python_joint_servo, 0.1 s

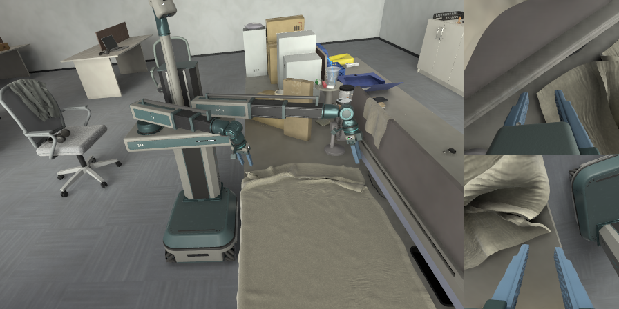R joints -59 94 87 19 -90 -98, 283 369 65, -29 17 -94, -40 -91 -4, 37. L joints 73 147 149 8 -71 -14, 304 902 65, 22 27 -94, 86 -50 6, 39. Torso joints 551. Camera 1442 432 848, -84 -10 -53, -5 99 -10
right.servo_j([-1.028, 0.094, 0.087, 0.338, -1.574, -1.703])
right.gripper.move(0.037)
left.servo_j([1.276, 0.147, 0.149, 0.136, -1.243, -0.241])
left.gripper.move(0.039)
torso.move(0.551)

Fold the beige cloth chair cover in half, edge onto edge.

right.servo_j([-1.024, 0.099, 0.092, 0.342, -1.621, -1.802])
left.servo_j([1.271, 0.147, 0.150, 0.126, -1.243, -0.236])
